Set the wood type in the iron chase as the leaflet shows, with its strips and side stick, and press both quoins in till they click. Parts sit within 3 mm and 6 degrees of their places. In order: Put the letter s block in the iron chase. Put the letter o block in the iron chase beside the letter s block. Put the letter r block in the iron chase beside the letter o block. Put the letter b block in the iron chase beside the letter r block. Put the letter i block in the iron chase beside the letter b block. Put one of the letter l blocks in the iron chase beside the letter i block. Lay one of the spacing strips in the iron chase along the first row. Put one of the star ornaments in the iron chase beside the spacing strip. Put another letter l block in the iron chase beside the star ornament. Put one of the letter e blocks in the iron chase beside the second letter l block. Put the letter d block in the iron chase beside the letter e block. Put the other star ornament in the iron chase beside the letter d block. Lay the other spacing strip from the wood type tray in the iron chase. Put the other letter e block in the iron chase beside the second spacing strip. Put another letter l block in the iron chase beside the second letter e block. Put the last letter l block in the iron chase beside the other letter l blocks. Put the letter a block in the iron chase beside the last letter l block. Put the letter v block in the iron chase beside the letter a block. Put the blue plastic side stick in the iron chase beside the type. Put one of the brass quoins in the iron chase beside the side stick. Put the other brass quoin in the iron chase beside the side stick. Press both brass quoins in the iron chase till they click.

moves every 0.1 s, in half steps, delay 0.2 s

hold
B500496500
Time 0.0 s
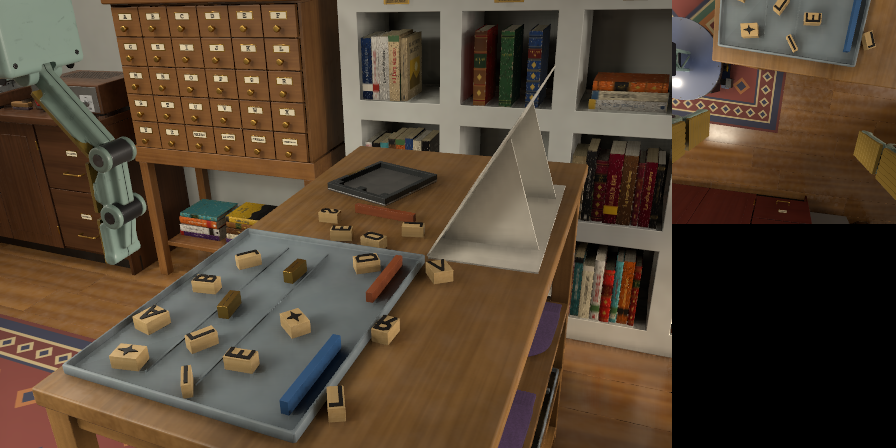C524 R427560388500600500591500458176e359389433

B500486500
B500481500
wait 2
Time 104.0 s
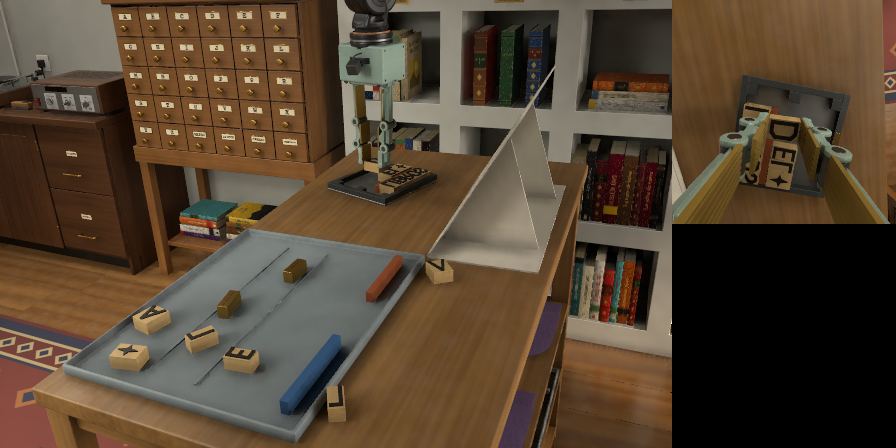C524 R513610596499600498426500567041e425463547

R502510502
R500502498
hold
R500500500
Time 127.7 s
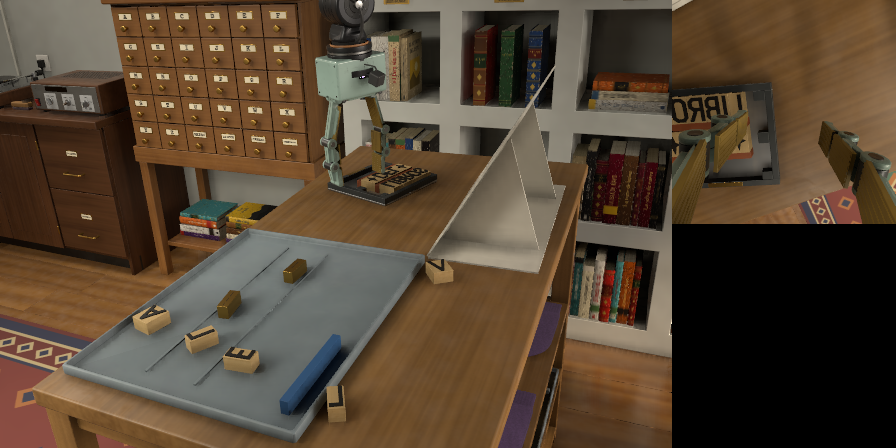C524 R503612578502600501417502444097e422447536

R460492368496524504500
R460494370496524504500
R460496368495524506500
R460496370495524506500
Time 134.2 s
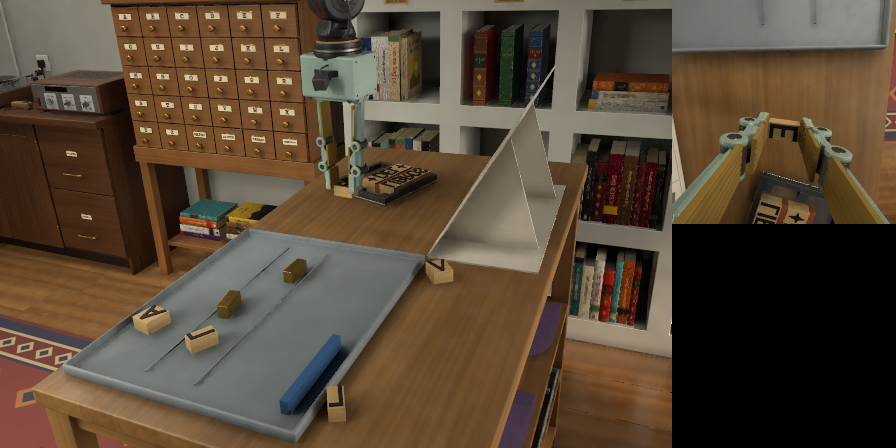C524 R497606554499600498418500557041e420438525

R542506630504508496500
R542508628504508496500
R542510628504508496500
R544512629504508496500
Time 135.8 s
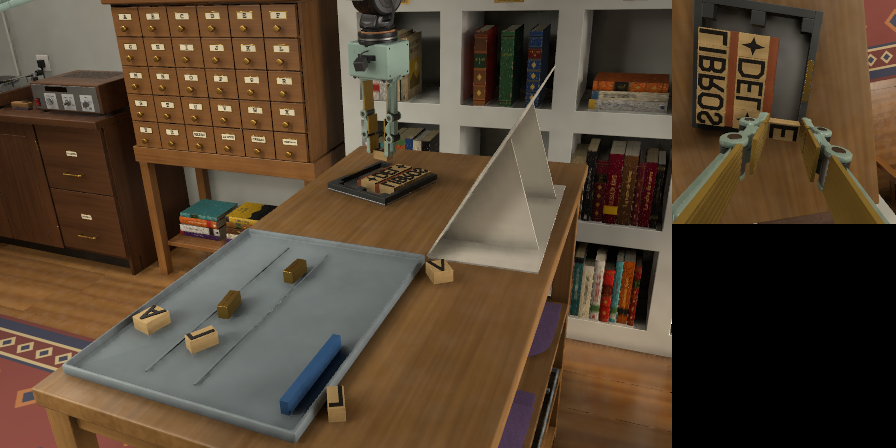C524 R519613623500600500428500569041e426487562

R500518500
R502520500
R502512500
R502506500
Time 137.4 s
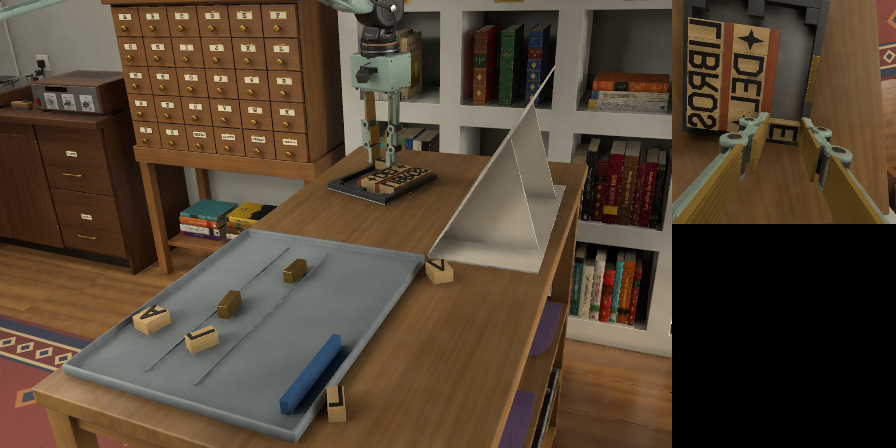C524 R520620624500600500428500569041e427494563

R500500502500498500504
hold
hold
hold
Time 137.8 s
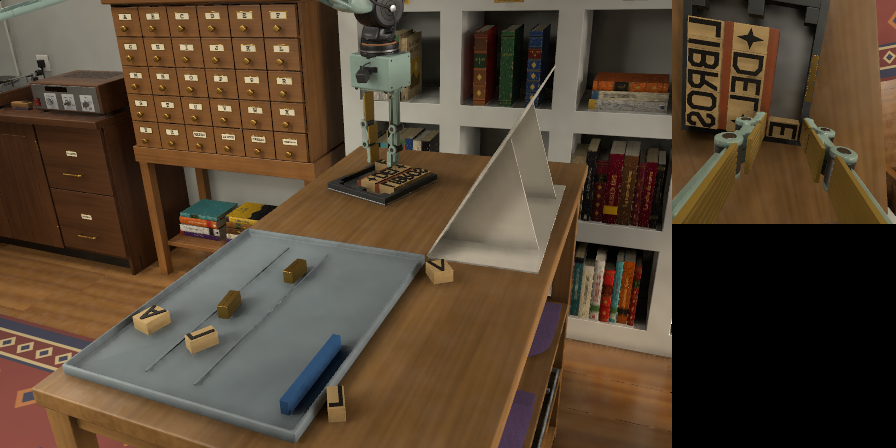C524 R519619624500600499427500569045e427494563

R500498498
R500494500
R500482500
R498472498
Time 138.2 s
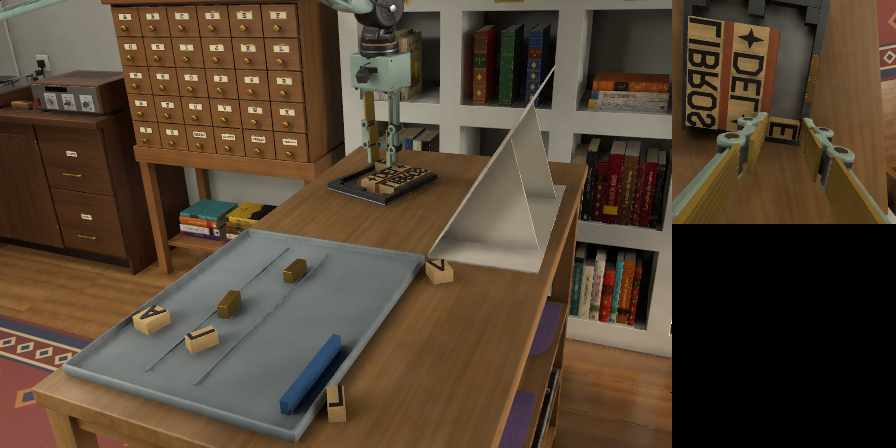C524 R519619624500600499427500569045e427494563

R493468483500498500500
R485474464500492500513
R474480435502486500500
R460482410500480502500
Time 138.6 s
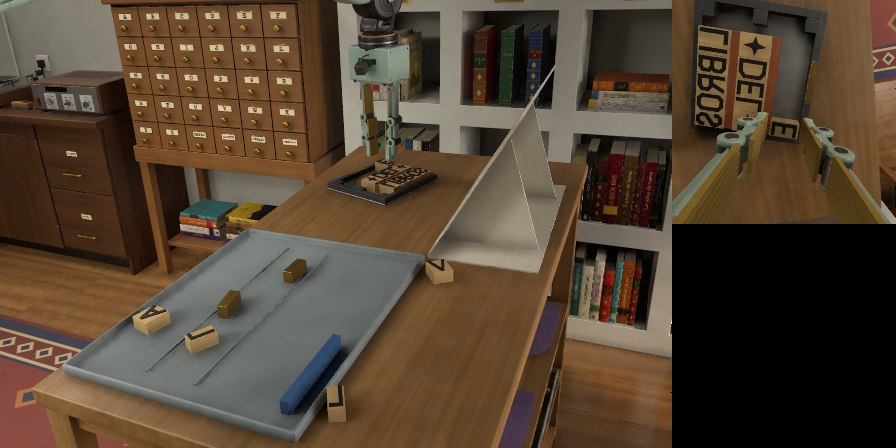C524 R519614622500600500427500568045e426488562

R452484389500476502500
R447486377500474502500
R444488368498472502500
R444488368498472504500
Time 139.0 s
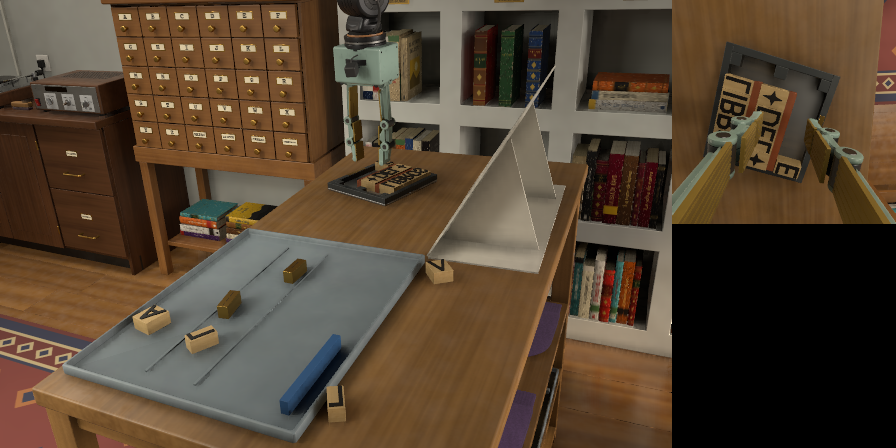C524 R512611605501600501418501558058e424466553

R443492372495472506500
R446494369495472506500
R446496370496470504500
R446496370496470504500
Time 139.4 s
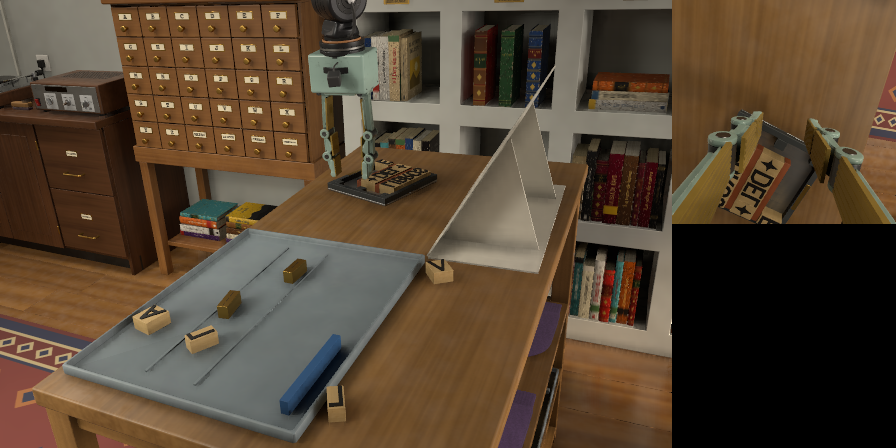C524 R498609574502600502407501537058e420445538

R444496370495472506500
R444498368495472506500
R446500368496472504500
R446502370496472504500
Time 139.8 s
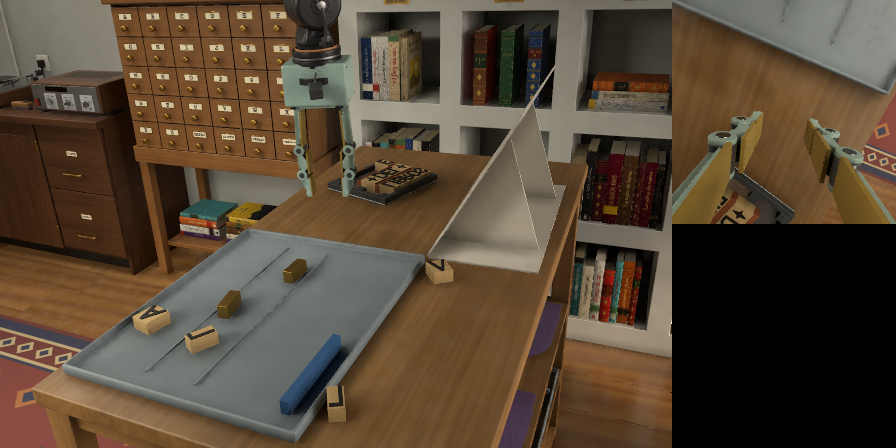C524 R487608547502600502401501517058e417432522

R446502370496472504500
R446502370496472504500
R446502370496472504500
R446504370496472504500
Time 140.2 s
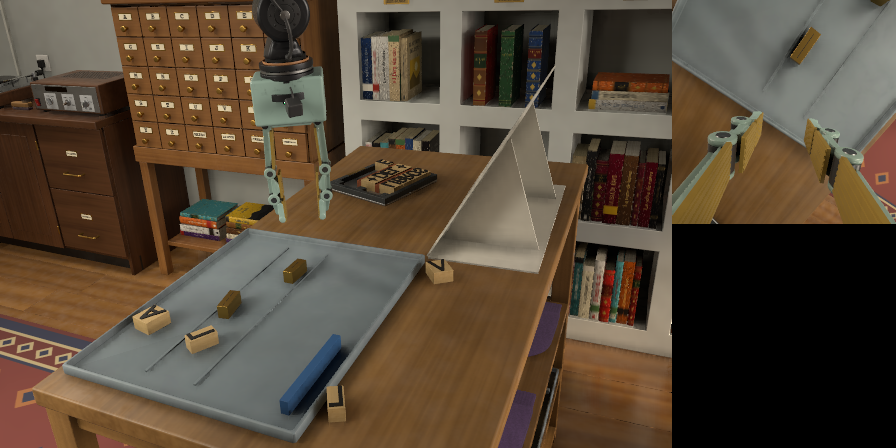C524 R475609519502600502400502495058e415423506

R446506370496472504500
R448506371496472504500
R448504371496472504500
R446506368496472504500
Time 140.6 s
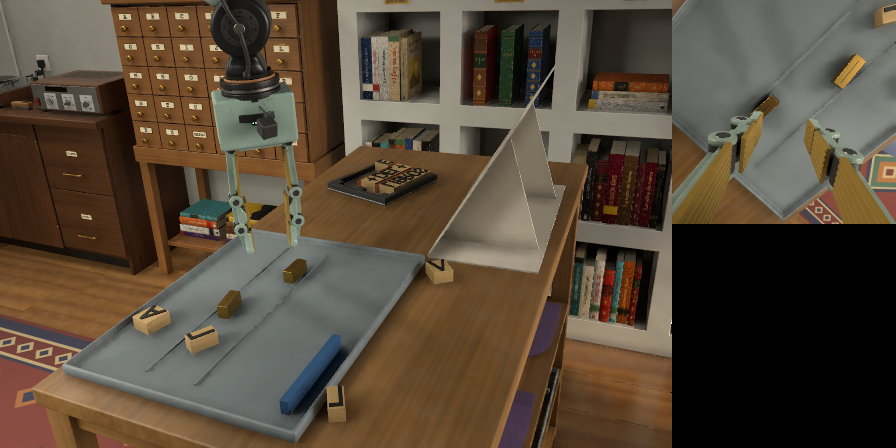C524 R464609495502600502403502477058e413418488

R446508368496472504500
R448508371496472502500
R454508385496476502500
R460510406496480504500
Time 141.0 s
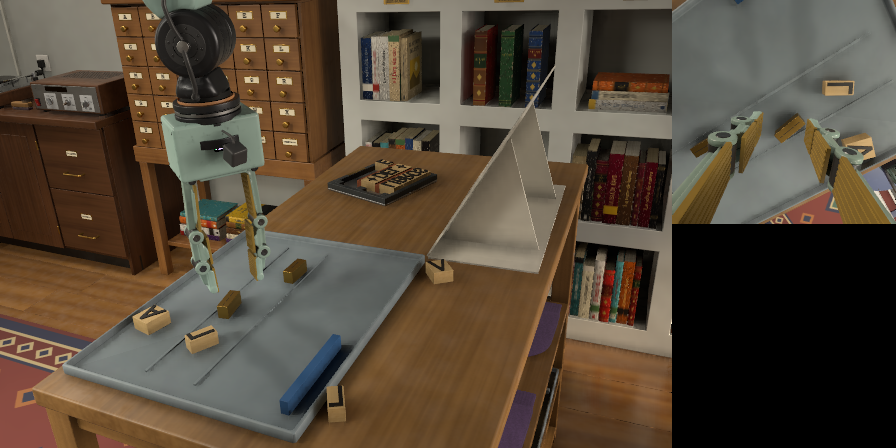C524 R451610464501600502411502455058e411415468

R474512435496486504500
R486514459496490504500
R494512479
R501510492
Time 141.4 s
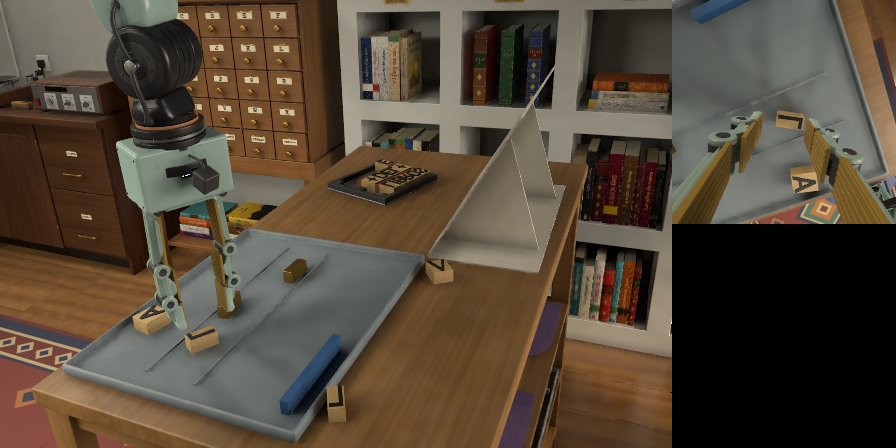C524 R444612447501600502417502444058e408415453

R500506500
R502502502498500500500
hold
R500500498
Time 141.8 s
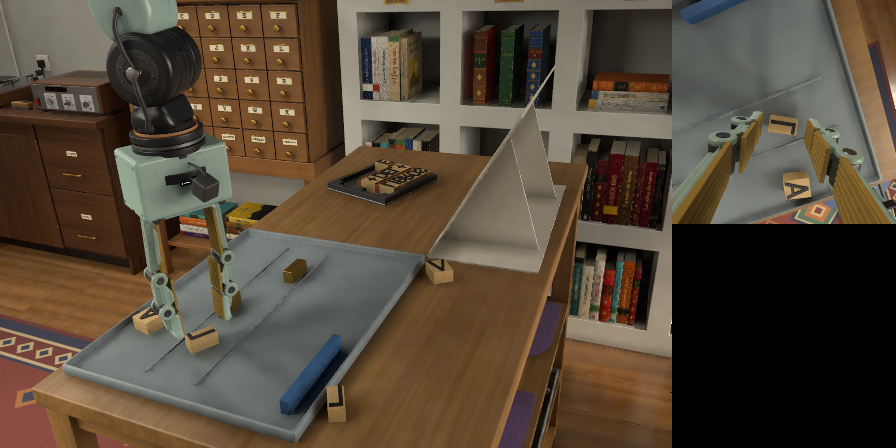C524 R443614445500600501418500442058e410417451

R500502498
R500510500500502500500
R500520500500504500495
R500526500
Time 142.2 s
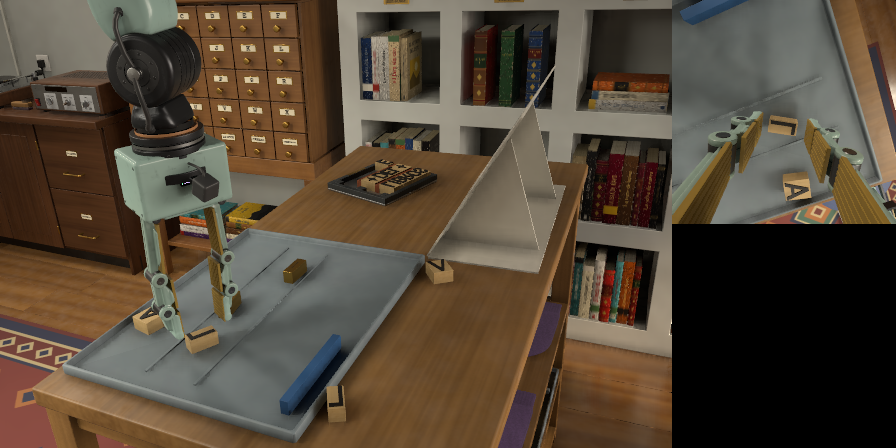C524 R443614445500600500418500442058e410417452

R500526500
R500518500
R502510500500500500484
R500502500
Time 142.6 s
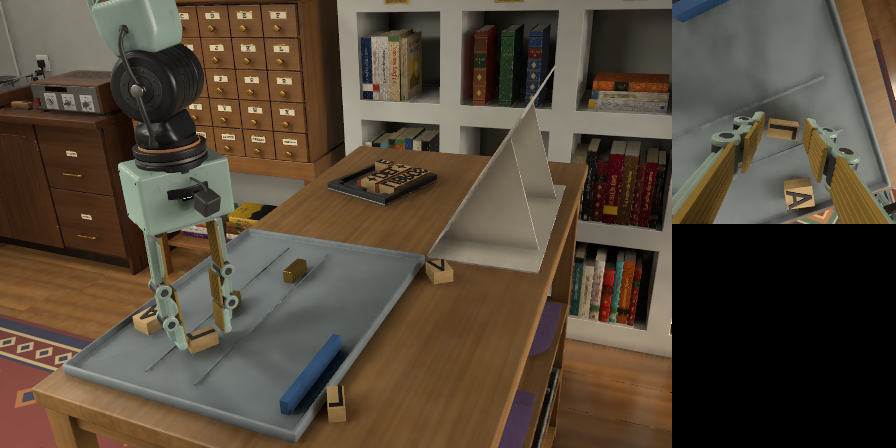C524 R443619445500600500417500444053e413420451

R500500500
hold
hold
hold
R500496500
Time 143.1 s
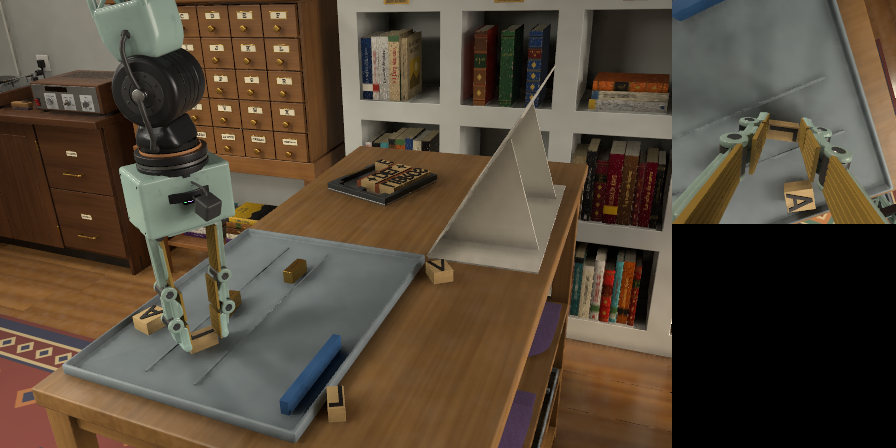C524 R443620445500600500417500444041e414421451

R500488500
R500476500
R500468500
R500462502
R505464512500504500500
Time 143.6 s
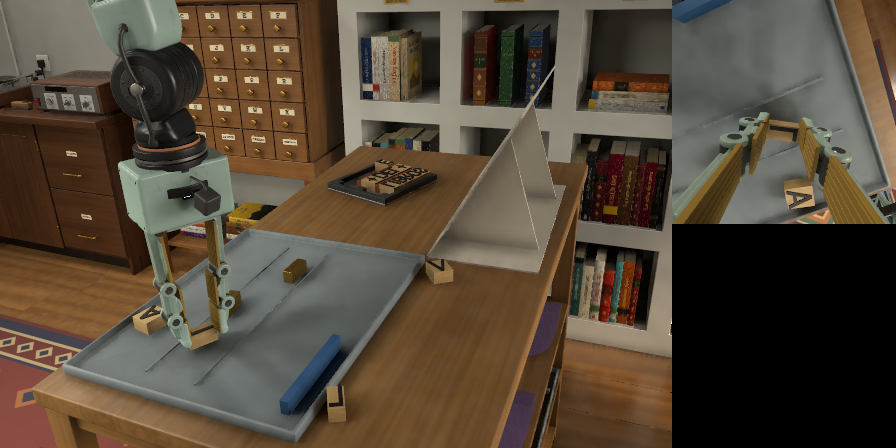C524 R444618445500600500417500444041e412419451

R511472529500508500500
R525480560500514502500
R538486590500520502500
R548490613500524500500
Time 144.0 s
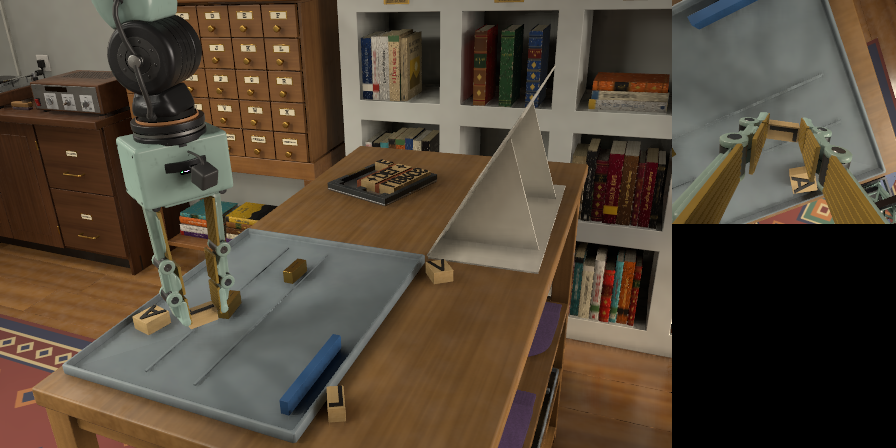C524 R445610447501600500416501446041e407414454

R549492623500526500500
R551492625502526498500
R551494627504528498500
R551496625506528499500
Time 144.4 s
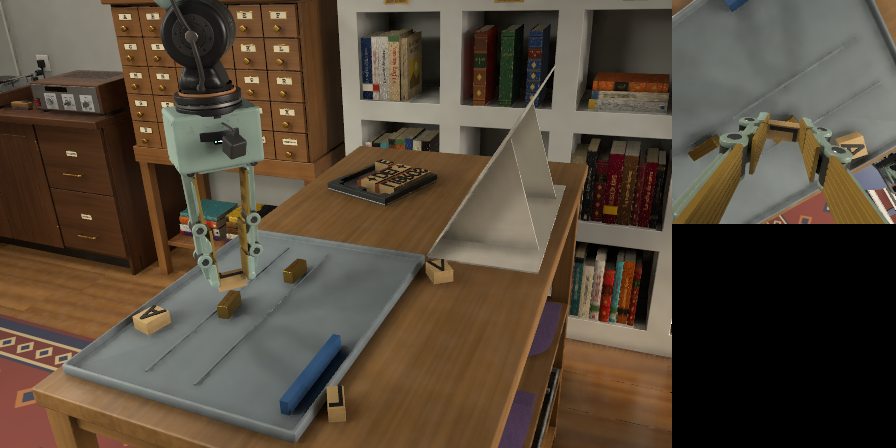C524 R453608469499600498408498461041e409414472

R551496627506528497500
R553496625504528496500
R553498625504528496500
R553500625504528498500
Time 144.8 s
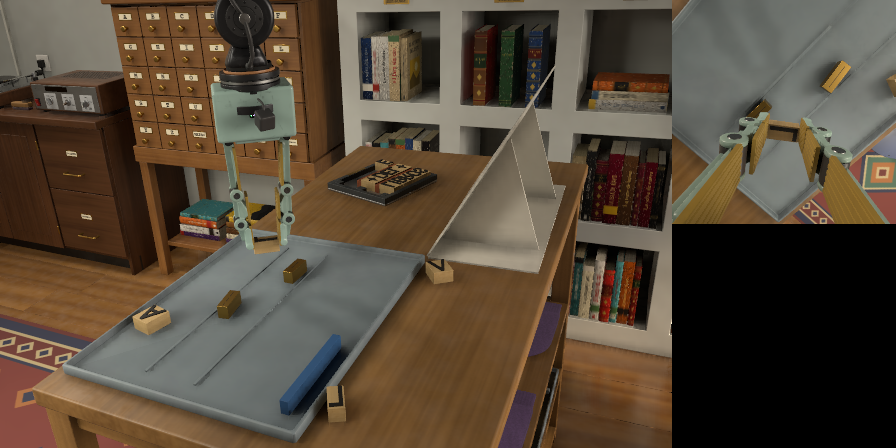C524 R463607492499600498402498479041e411417491

R551502627504528498500
R551502627504526498500
R551502625504526496500
R551504625506528497500
